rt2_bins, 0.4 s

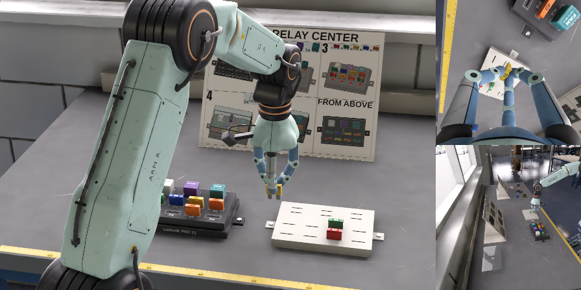R 494 -88 111, 1 0 -100, 99 12 1, 2, tips 0 -15 146, 5 4 146, -5 4 146. Base. Camera -665 -417 844, 82 31 -47, 34 -94 -3

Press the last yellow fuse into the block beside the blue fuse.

0 112 201 128 128 128 128 210 128 128 128 128 128 128 128 128 128 128 128 128
